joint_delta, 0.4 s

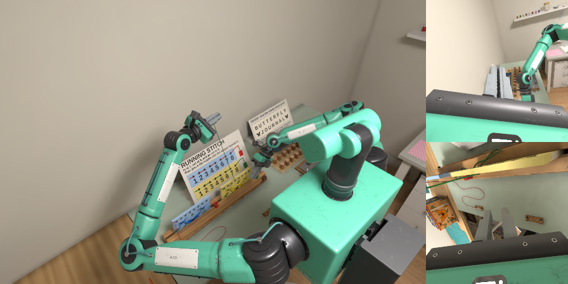R joints 75 56 -102 107 -74 42 -144, 517 -173 182, 0 62 -79, 0 -79 -62, 18. L joints 67 38 -44 114 104 -41 -42, 555 7 622, 18 -98 -8, -90 -13 -42, 3. Torso joints 787. Base. Camera -138 554 1279, 60 -45 -66, -63 -77 -5

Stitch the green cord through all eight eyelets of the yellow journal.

R499498499501497497504500 L629468461513304567899497 T499 B500500500
